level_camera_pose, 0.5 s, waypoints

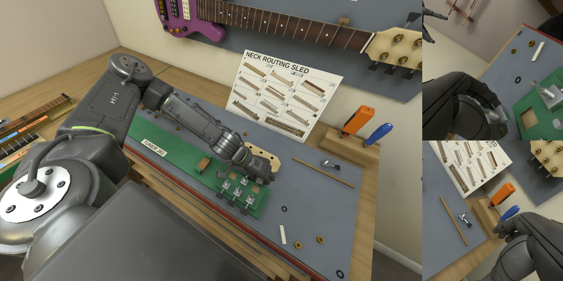R 489 357 116, 0 100 0, 18 0 98, 81, tips 13 -10 103, 18 89 104, 3 90 105, -11 90 102, -24 88 86. L 166 529 244, 27 96 9, -88 21 42, 20, tips 12 -22 104, 20 -54 105, 6 -55 105, -9 -35 47, -18 -35 43. Base. Head 33 52. Camera 615, 0 79 61, 100 0 0
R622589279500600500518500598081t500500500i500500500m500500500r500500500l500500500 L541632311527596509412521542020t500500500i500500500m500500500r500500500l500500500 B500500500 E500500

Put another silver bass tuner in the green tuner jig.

L539635307530595506420522556005t502479493i498511496m499509496l501501501 E495498
